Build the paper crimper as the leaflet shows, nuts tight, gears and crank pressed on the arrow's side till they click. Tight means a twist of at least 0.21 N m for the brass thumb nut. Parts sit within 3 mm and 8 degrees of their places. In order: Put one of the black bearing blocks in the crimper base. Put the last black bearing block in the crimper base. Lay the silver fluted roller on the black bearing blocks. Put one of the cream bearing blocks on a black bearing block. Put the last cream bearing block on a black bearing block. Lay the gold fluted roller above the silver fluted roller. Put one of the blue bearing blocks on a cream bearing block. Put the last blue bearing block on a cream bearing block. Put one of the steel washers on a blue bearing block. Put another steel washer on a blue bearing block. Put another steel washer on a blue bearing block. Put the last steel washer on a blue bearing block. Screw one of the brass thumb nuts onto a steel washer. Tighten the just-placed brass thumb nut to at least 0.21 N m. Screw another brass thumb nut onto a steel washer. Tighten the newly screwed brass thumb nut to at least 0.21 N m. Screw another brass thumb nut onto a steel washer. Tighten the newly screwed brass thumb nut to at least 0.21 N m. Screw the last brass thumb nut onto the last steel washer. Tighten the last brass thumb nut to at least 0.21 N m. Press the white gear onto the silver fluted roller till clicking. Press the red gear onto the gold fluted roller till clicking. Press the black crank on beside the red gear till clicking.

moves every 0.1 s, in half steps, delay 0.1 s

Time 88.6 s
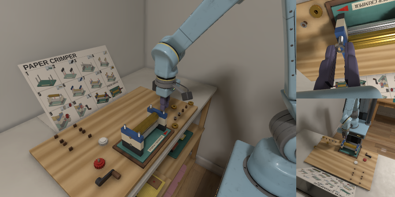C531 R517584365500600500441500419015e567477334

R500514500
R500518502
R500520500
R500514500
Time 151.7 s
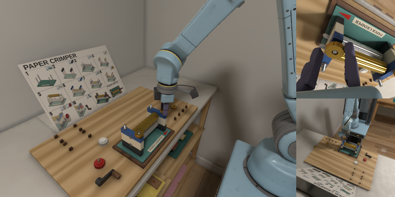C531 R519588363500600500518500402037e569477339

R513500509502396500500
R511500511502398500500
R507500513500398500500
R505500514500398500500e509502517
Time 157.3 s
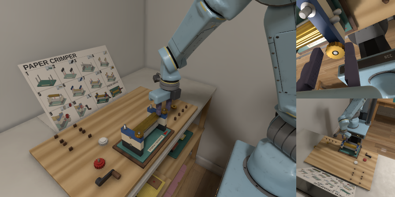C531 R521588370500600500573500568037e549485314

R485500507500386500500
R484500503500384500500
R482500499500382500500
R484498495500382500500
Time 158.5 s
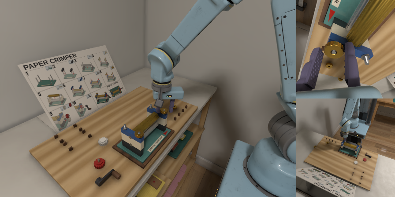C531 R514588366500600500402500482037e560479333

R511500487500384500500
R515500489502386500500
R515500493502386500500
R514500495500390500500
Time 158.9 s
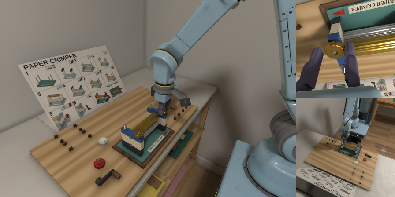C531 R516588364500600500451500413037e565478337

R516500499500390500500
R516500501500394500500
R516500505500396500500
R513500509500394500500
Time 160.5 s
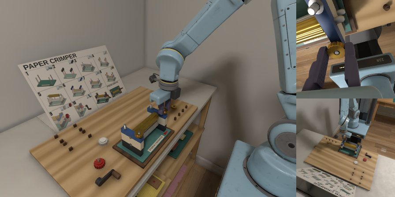C531 R520588370500600500567500574026e575479353

hold
hold
R502500498500526500500
R504500496500556500500
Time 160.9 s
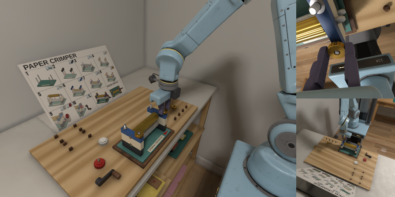C531 R520588370500600500567500574026e575479353

R507502492500584500500
R507502490500600500500
R503502488500608500500
R501502488500606500500
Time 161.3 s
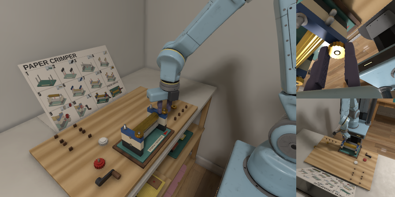C531 R521588368500600500597500526025e573478349

R499502488500604500500
R495502488500606500500
R493502489500606500500
R491502491500606500500
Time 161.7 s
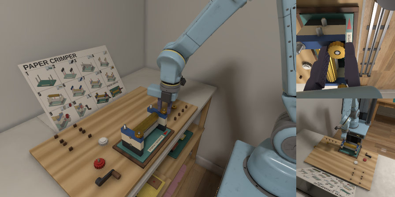C531 R521588366500600500586500449025e571477344

R488502493500608500500
R486502495500608500500
R486502497500610502500
R486502501500610502500
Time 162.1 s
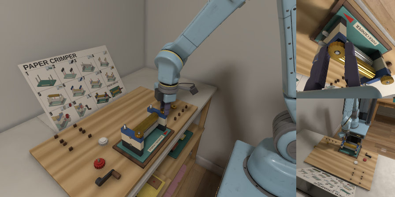C531 R519588364500600500523500403025e568477340

R486502503500612500500
R485502507500616500500
R487502509500614500500
R489502511500614500500
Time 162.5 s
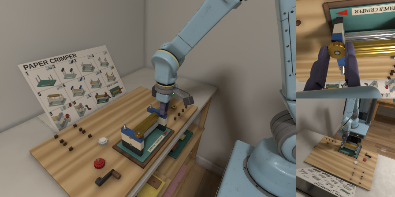C531 R517588364500600500442500418025e565478336

R491502513500616500500
R495502516500618502500
R497502516500616502500
R501502516500616502500
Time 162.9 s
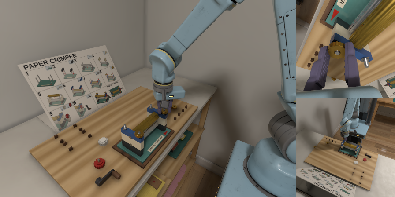C531 R515588366500600500400500491025e561479333

R503502516500616502500
R507502515500616500500
R509502513500616500500e478508472
R511502511500618500500e478508468
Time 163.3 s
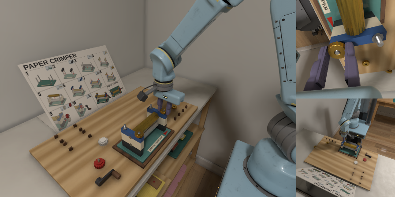C531 R516588369500600500429500570025e557480328

R514502507500616500500e480508468
R514502505500616500500
R514502501500614500500
R514502497500616500500
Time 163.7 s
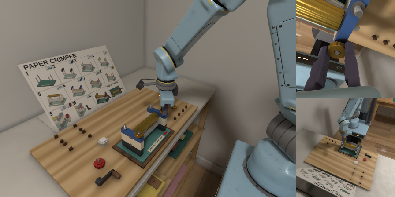C531 R518588370500600500509500600025e553482321

R512502495500612500500
R510502495500592500500
R506502494500566500512
R504500498500538500500
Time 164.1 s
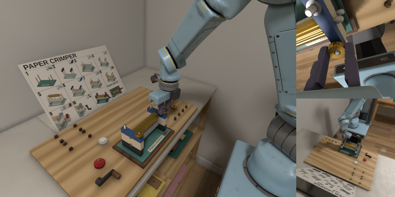C531 R521589369499600500577501564025e548485313

hold
R500500500
R500502500500492500500
R502500504500470500500
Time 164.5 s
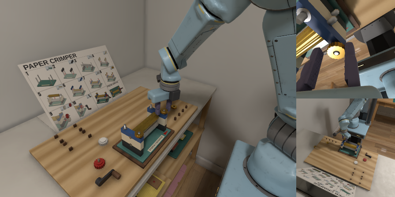C531 R521589369499600500587501550037e547486311

R501500510500442498500
R495500512500414500500
R487500511500394500500
R485500507500384500500
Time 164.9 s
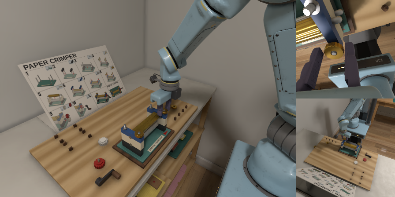C531 R521589370500600500560500580037e550484316

R484500503500384500500
R482500499500384500500
R482500497500384500500
R485500493500386500500
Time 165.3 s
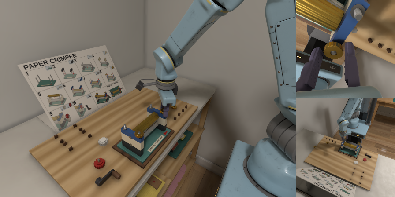C531 R517589371500600500477500597037e554482325

R487498489500386500500
R491498485500384500500
R493500485500382500500
R497500484500384500500
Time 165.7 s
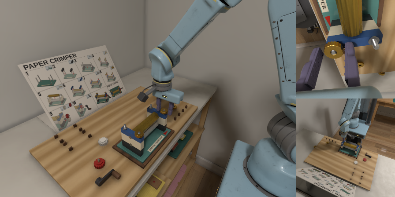C531 R515589369500600500411500545037e557480330

R499500482500384500500
R503500482500386500500
R507500485502384500500
R511500487502384500500
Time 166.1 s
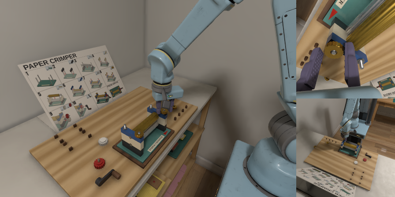C531 R514589365500600500408500461037e561479334

R513500489500384500500
R515500493500386500500
R516500495500388500500
R516500499500390500500
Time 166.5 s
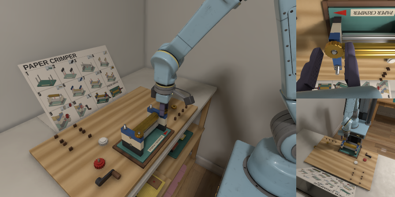C531 R517589363500600500470500405037e566478338

R516500503500394500500
R516500505500396500500
R514500507500394500500
R511500511500396500500
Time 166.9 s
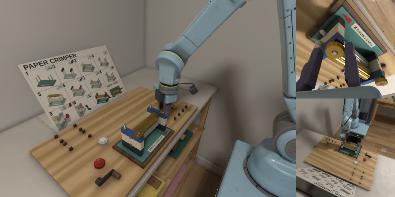C531 R520589364500600500549500413037e570477341

R509500513500396500500
R507500515500396500500
R503500516500394500500
R501500516500394502500
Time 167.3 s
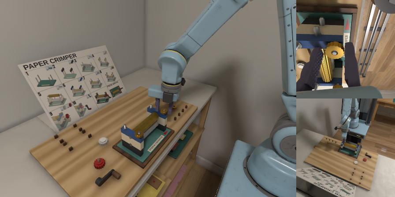C531 R522589366500600500596500473037e573477346

R497500516500394502500
R495500514500394500494
R491502507500412500500e499506518
R490502503500434500463
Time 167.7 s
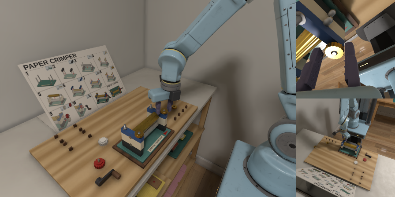C531 R522589369500600500586500550037e575478352

R492500499500464500500
hold
hold
hold
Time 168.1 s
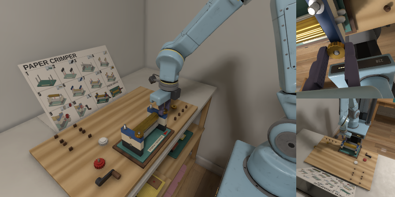C531 R521589370500600500566500575026e574479353

hold
R502500498500528500500
R504500496500556500500
R505500492500582500500
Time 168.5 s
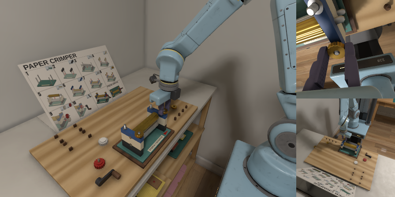C531 R521589369500600500572500569026e574479353

R505500490500600500500
R503500488500606500500
R501500488500608500500
R499500488500606500500
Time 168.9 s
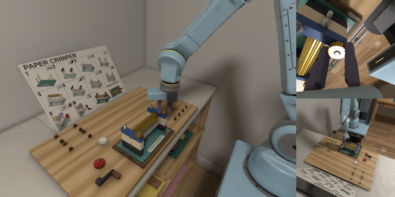C531 R522589367500600500600500506025e573478348

R495500490500606500500
R493500489500606500500
R491500491500608500500
R488500493500606500500
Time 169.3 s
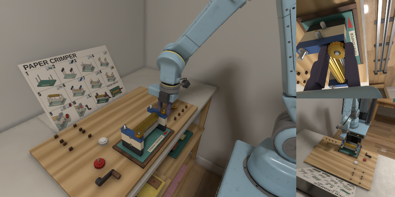C531 R521589365500600500574500433025e570477343

R488500495500608500500
R486500499500610500500
R486500501500610500500
R486500503500612502500
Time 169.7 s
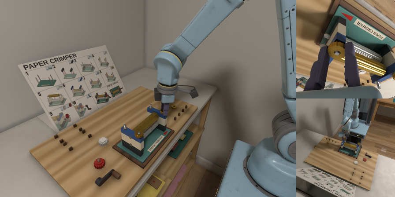C531 R519589364500600500503500400025e567477339

R485500507500612502500
R487500509500616500500
R489500511500614500500
R491500513500616502500
